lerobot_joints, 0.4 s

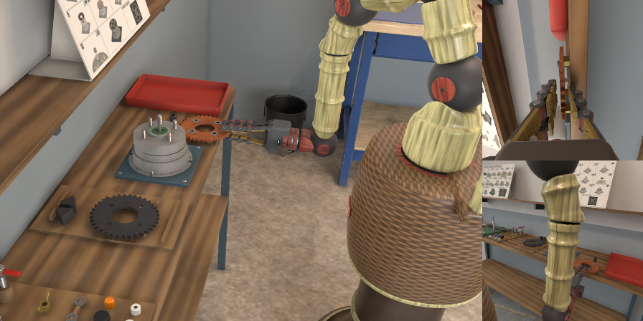R joints 42 28 80 73 -42 -92 90, 539 -201 14, 100 0 1, 1 0 -100, 20. Torso joints 246. Base. Camera 373 1166 800, 7 -84 -54, -99 -12 6
{"j1.pos": 42.5, "j2.pos": 28.5, "j3.pos": 80.4, "j4.pos": 73.5, "j5.pos": -42.2, "j6.pos": -91.9, "j7.pos": 89.8, "grip.pos": 15, "t1.pos": 246.2, "forward.pos": 0.0, "left.pos": 0.0, "turn_left.pos": 0.0}

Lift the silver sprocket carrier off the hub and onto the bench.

{"j1.pos": 44.2, "j2.pos": 24.9, "j3.pos": 81.9, "j4.pos": 77.6, "j5.pos": -43.9, "j6.pos": -91.5, "j7.pos": 86.7, "grip.pos": 45, "t1.pos": 246.2, "forward.pos": -0.1, "left.pos": 0.0, "turn_left.pos": 0.0}
